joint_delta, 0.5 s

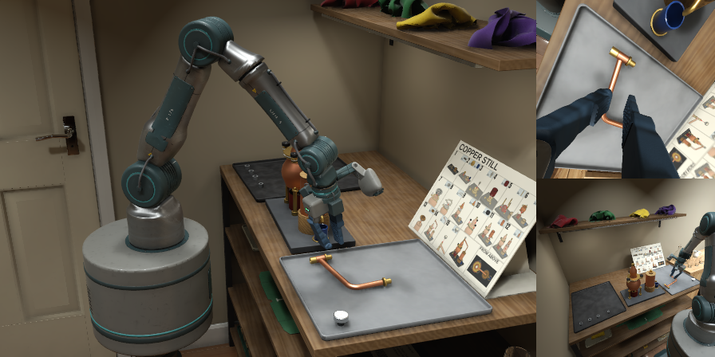R joints 33 20 120 23 33 25, 471 -223 105, 25 9 -96, 94 22 26, 23. Torso joints 152. Base. Camera -52 -1567 825, 23 90 -36, 97 -26 -2

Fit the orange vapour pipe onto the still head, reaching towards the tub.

R504552523569423448500 B500500500
